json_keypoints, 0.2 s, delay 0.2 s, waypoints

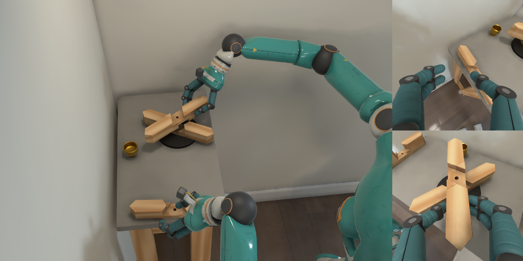R 645 -308 75, 41 55 -73, 81 -59 0, 32, tips 0 -24 144, 12 25 146, -12 25 146. L 588 108 134, 66 -17 -73, -25 -97 1, 47, tips 0 33 146, 12 -31 147, -12 -31 147. Base. Camera 417 574 1047, 15 -62 -77, -97 -24 0
{"right": {"points": [596.5, -374.6, 162.0, 624.4, -293.0, 74.7, 666.1, -323.5, 74.7], "thumb": [0.0, -24.1, 144.3], "index": [11.5, 24.7, 146.0], "middle": [-11.5, 24.7, 145.7]}, "left": {"points": [508.0, 129.4, 221.1, 579.3, 76.0, 134.1, 595.8, 140.9, 133.5], "thumb": [0.0, 32.7, 145.7], "index": [11.5, -31.3, 146.6], "middle": [-11.5, -31.3, 146.6]}, "base": [0.0, 0.0, 0.000]}

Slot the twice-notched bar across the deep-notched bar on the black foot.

{"right": {"points": [596.6, -374.9, 152.4, 630.7, -297.7, 65.2, 660.3, -319.4, 65.2], "thumb": [0.0, 3.5, 132.4], "index": [11.5, 2.6, 138.0], "middle": [-11.5, 2.7, 138.6]}, "left": {"points": [507.3, 132.0, 220.8, 578.2, 76.8, 134.4, 595.5, 141.6, 133.3], "thumb": [0.0, 32.3, 146.0], "index": [11.5, -31.8, 146.9], "middle": [-11.5, -31.8, 146.9]}, "base": [-0.2, 0.4, -0.001]}
